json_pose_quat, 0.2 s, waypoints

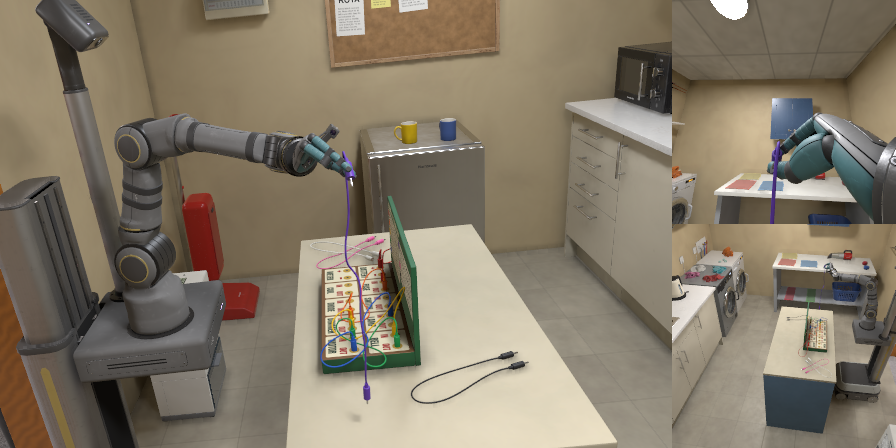R 497 -347 520, 67 -66 -35, -32 -68 67, 3, tips 12 27 105, 13 47 106, 5 37 53. Base. Camera 461 -1153 756, 2 93 -37, 99 -5 -9
{"arm": {"position": [0.497, -0.347, 0.520], "rotation": [0.402, 0.822, 0.006, 0.404], "gripper": 0.003, "thumb": [0.012, 0.027, 0.105], "index": [0.013, 0.047, 0.106], "middle": [0.005, 0.037, 0.053]}, "base": [0.000, 0.000, 0.000]}

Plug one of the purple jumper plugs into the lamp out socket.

{"arm": {"gripper": 0.000, "thumb": [0.013, 0.035, 0.102], "index": [0.015, 0.038, 0.103]}, "base": [-0.003, 0.047, 0.001]}
